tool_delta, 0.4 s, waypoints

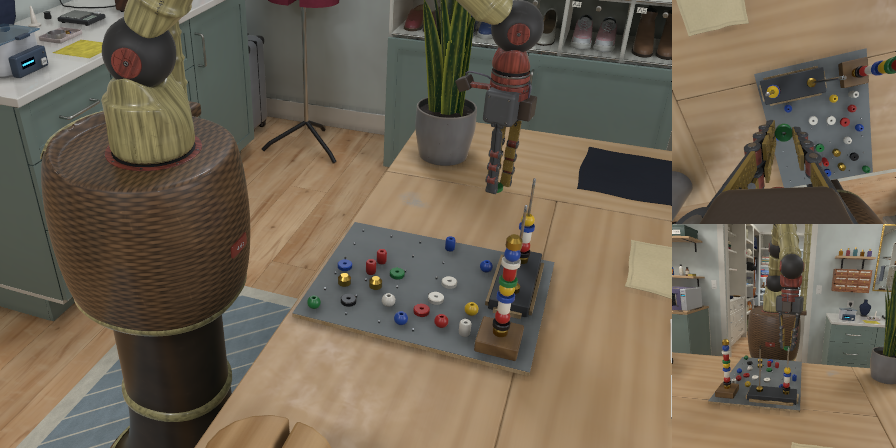R 290 625 1149, 0 100 0, -51 0 -86, 27. Base. Camera 833, 0 53 85, 100 0 0

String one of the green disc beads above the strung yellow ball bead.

R557482448500500481491
